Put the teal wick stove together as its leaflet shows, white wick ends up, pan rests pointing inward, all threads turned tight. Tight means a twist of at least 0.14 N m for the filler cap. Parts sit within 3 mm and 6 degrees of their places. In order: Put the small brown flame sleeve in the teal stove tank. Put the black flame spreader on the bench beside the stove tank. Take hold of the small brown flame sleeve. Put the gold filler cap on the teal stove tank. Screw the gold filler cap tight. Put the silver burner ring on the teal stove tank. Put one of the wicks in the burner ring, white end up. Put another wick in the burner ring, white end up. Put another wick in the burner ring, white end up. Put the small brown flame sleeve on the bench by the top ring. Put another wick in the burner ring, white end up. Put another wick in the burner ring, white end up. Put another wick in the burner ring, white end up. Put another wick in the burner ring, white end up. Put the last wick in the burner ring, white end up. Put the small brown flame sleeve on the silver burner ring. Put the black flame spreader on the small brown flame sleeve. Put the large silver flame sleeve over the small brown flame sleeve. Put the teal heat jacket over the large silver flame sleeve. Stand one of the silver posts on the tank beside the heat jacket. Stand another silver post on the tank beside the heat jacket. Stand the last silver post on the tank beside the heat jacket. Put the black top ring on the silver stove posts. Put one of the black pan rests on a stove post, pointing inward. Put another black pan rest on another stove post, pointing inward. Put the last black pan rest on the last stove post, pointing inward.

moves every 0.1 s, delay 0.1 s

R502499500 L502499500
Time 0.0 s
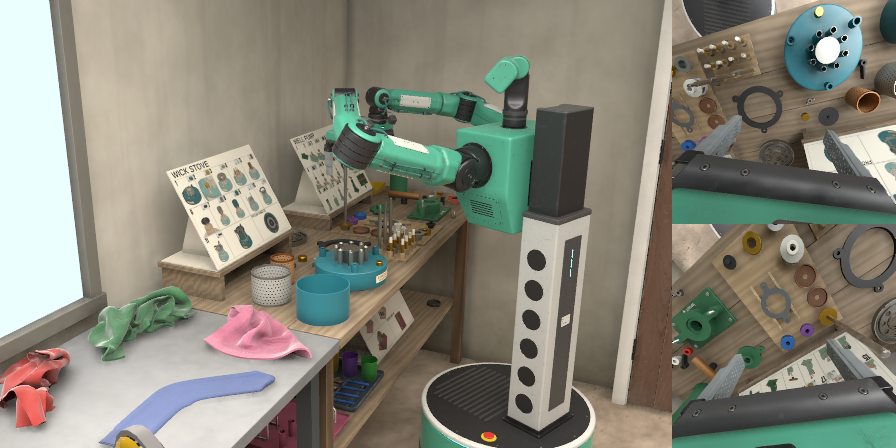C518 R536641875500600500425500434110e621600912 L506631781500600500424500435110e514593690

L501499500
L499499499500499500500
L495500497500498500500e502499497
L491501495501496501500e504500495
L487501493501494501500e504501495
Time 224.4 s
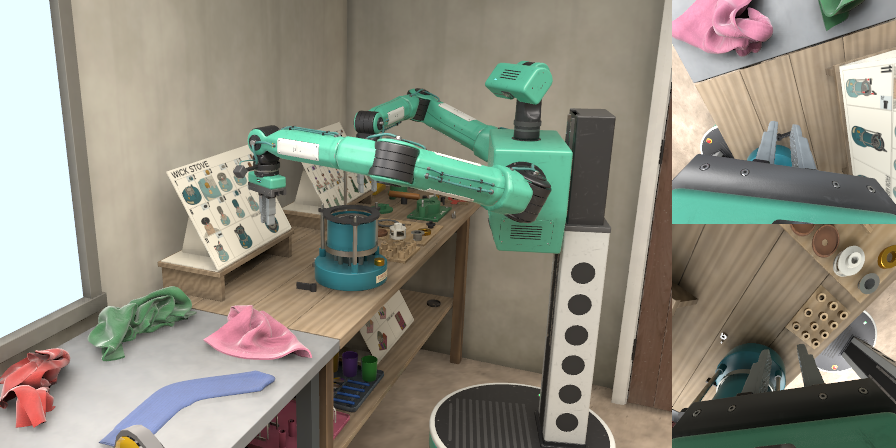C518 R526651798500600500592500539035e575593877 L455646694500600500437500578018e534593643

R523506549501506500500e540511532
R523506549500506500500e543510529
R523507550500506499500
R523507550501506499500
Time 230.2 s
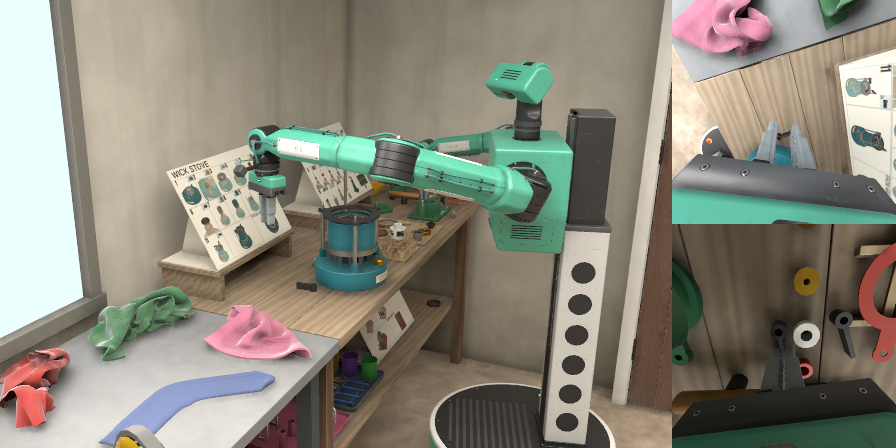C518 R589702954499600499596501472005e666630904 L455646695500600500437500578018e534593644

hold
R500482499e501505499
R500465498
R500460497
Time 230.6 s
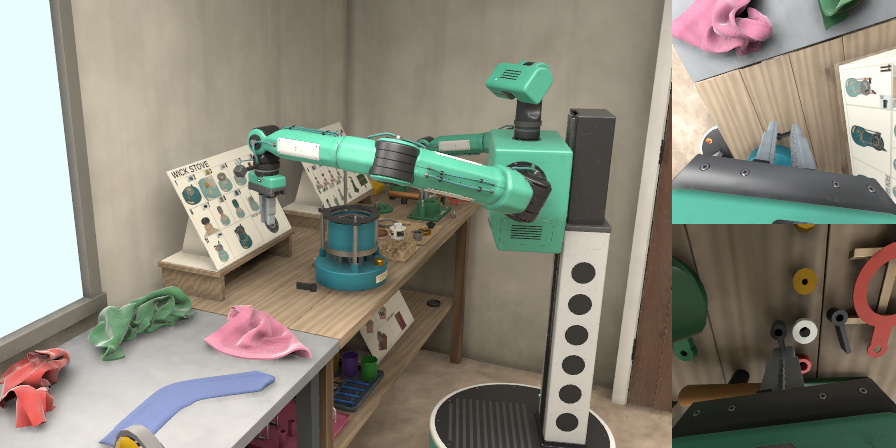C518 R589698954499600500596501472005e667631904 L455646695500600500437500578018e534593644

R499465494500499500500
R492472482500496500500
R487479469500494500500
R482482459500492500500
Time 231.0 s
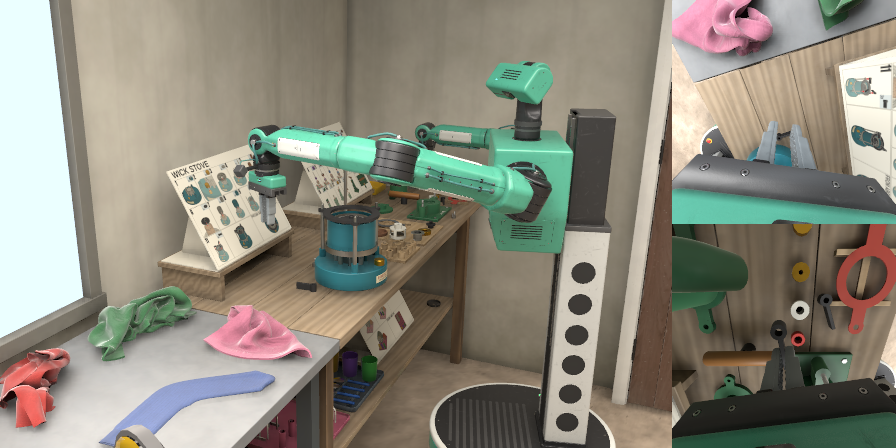C518 R586684949499600500597501476005e668631903 L455645695500600500437500578018e534593644

R480482453500491500500e497499501
R479483450500490500500e493500502
R478484449499490500500e490499503
R478485449499490500500
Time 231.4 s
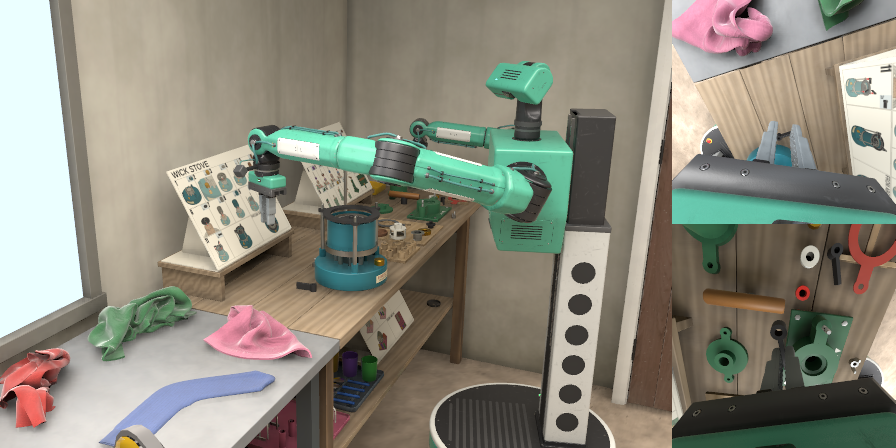C518 R578677928499600501599501490005e668631904 L455645695500600500437500578018e534593644

R478485449499490500500
R478485449499490500500
R478486449500490500500
R478487449500490500500
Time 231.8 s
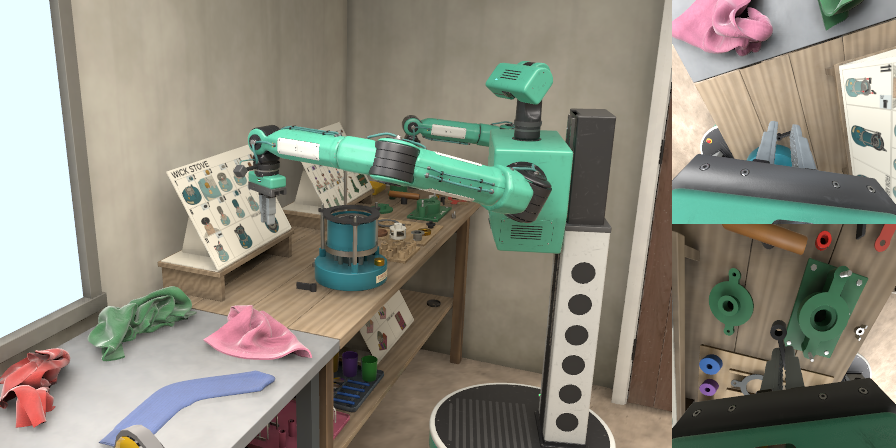C518 R568671907499600500600501505005e662628905 L455646695500600500437500578018e534593644

R478487449499490500500
R478487448499490500500
R478487448499490500500
R478487449500490500500
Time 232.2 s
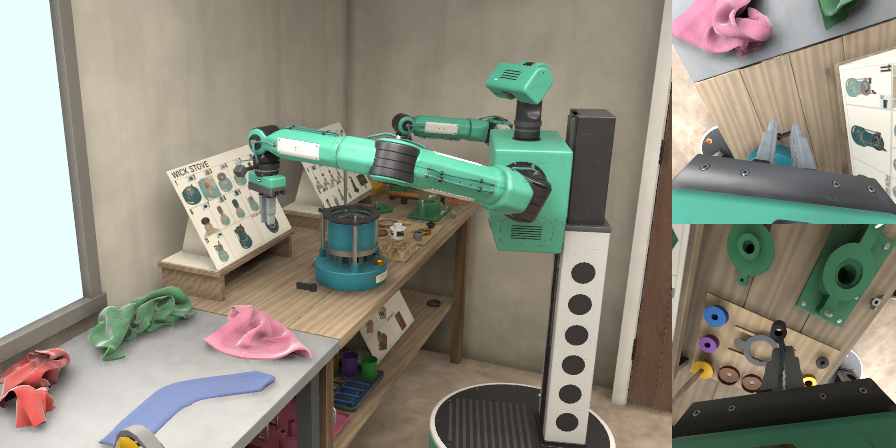C518 R559666884500600500598500520005e650623907 L455646695500600500437500578018e534593644

R478487449500490500500e459480500
R478487448499490501500e457476497
R478487449499490501500
R478488449500490500500
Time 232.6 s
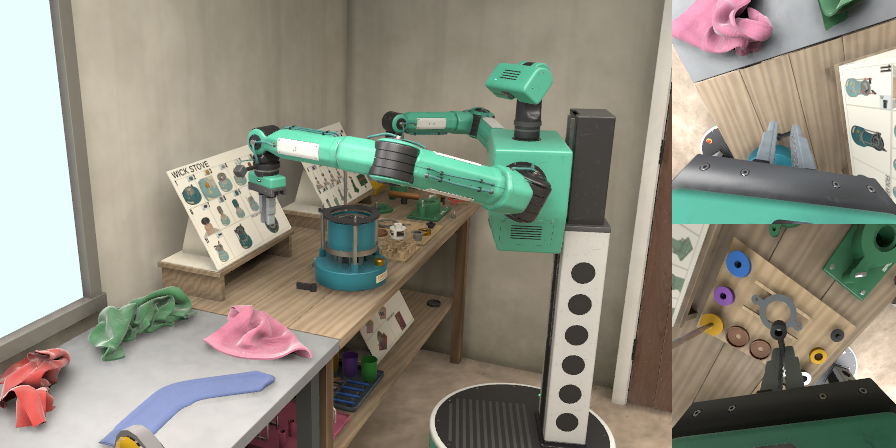C518 R549661862500600500594500535005e633614907 L455646695500600500437500578018e534593644

R479489449500490500500
R479489449499490500500e452479485
R479489449499490500500e451478481
R478488449500490501500e451480478
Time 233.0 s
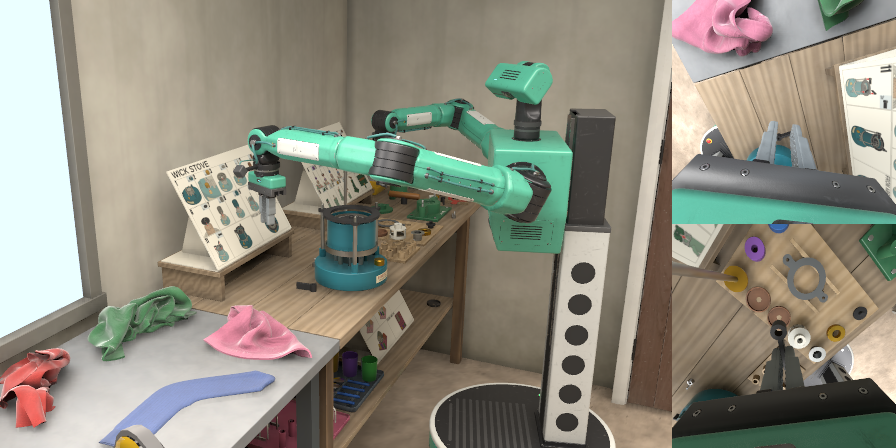C518 R540656840500600500587500549005e612605902 L455646695500600500437500578018e534593644

R478489449500490501500e451482474
R479490449499490500500
R479490449499490500500
R478490449500490501500
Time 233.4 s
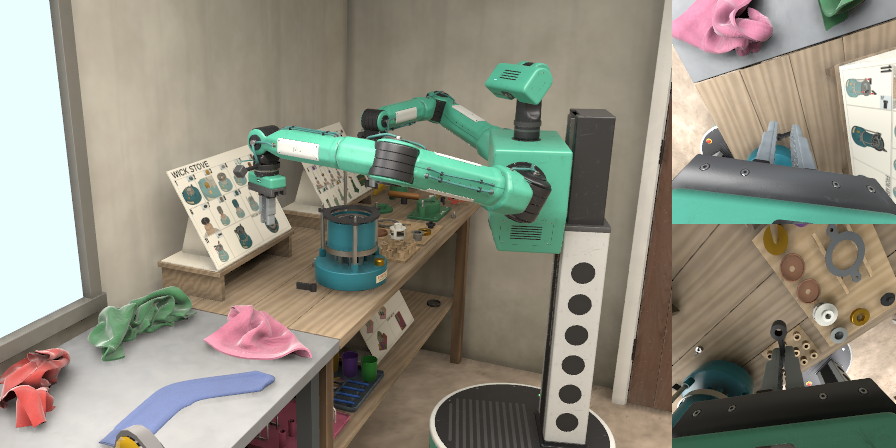C518 R530652818500600500579500562005e592597891 L455646694500600500437500578018e534593644

R478490449500490501500
R479490449499490500500e461489461
R479491450499489500500
R479491450500490501500
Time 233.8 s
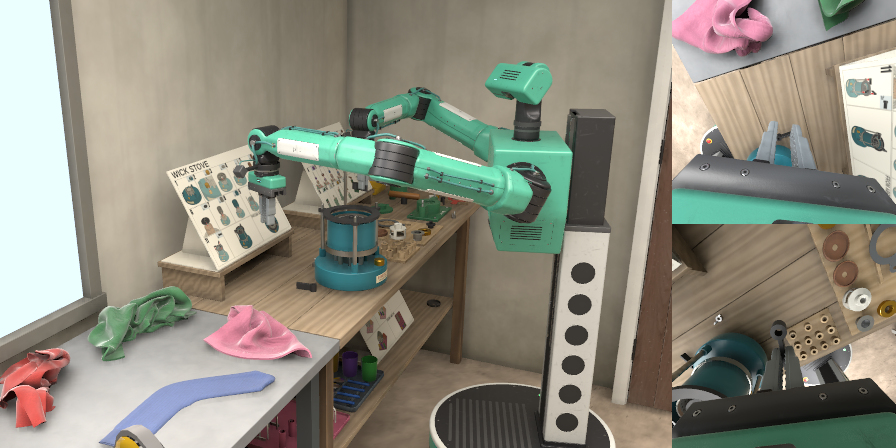C518 R520648796501600500568500573005e573592875 L455646694500600500437500578018e534593644

R479492450500490501500
R479492449500490501500
R479493450499490500500
R479494450499490500500
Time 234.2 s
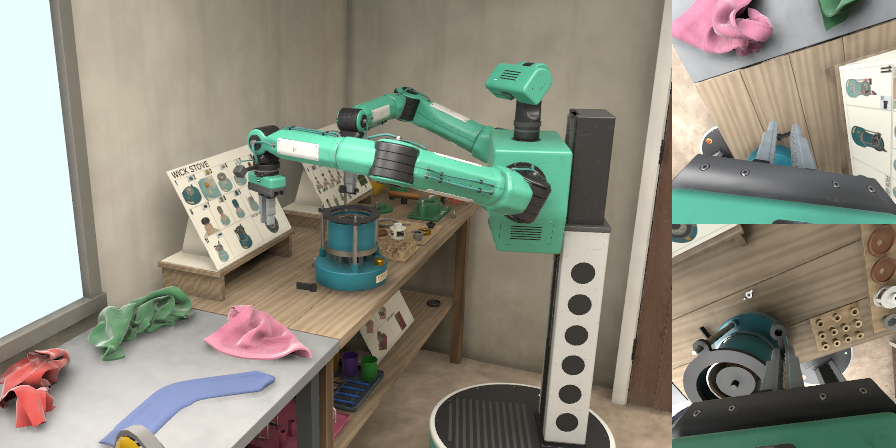C518 R511645773500600501556499583005e559589856 L455646694500600500437500578018e534593643

R479495451500490501500
R481496456500491501500
R485498464500492501500
R491499480
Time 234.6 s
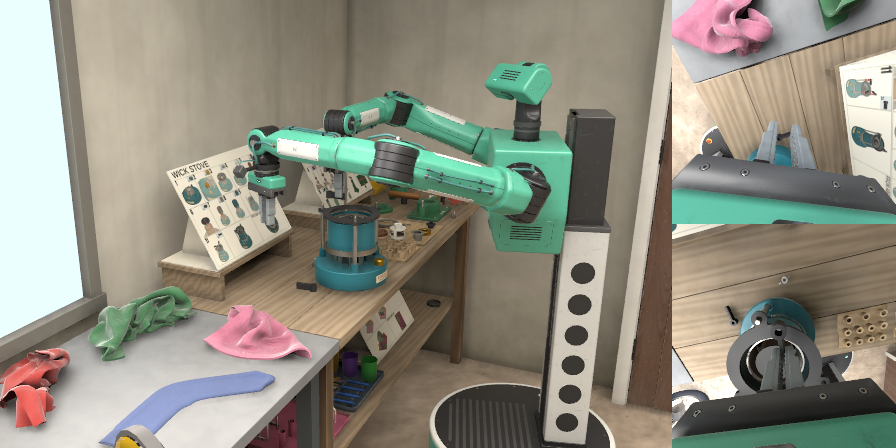C518 R502643752501600501544499590005e550590834 L455646694500600500437500578018e534593643

hold
R501499503
hold
hold
